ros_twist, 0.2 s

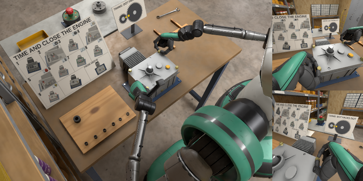R 516 -96 1006, -6 56 -82, 100 10 -1, 1, tips 18 36 106, 18 60 107, 6 44 64, -10 41 57, -21 40 52. L 392 91 1005, 5 -57 -82, -100 -9 0, 1, tips 18 -35 106, 18 -59 108, 6 -44 64, -10 -41 57, -21 -40 52. Base. Camera 5 471 1926, 39 -32 -87, -63 -78 0

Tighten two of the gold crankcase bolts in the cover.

right_twist: {linear: {x: 0.001, y: 0.003, z: 0.000}, angular: {x: -0.02, y: -0.02, z: -1.25}}
right_gripper: {position: 0.000}
right_thumb: {thumb_x: 0.000, thumb_y: 0.000, thumb_z: 0.000}
right_index: {index_x: 0.000, index_y: 0.000, index_z: 0.000}
right_middle: {middle_x: 0.000, middle_y: 0.005, middle_z: 0.000}
right_ring: {ring_x: -0.005, ring_y: 0.003, ring_z: -0.002}
right_little: {little_x: 0.000, little_y: 0.000, little_z: 0.000}
left_twist: {linear: {x: -0.004, y: 0.003, z: -0.001}, angular: {x: 0.01, y: 0.03, z: -1.28}}
left_gripper: {position: 0.000}
left_thumb: {thumb_x: 0.000, thumb_y: 0.000, thumb_z: 0.000}
left_index: {index_x: 0.000, index_y: 0.000, index_z: 0.000}
left_middle: {middle_x: 0.000, middle_y: 0.000, middle_z: 0.000}
left_ring: {ring_x: 0.000, ring_y: 0.000, ring_z: 0.000}
left_little: {little_x: 0.000, little_y: 0.000, little_z: 0.000}
cmd_vel: {linear: {x: 0.000, y: 0.000}, angular: {z: 0.00}}
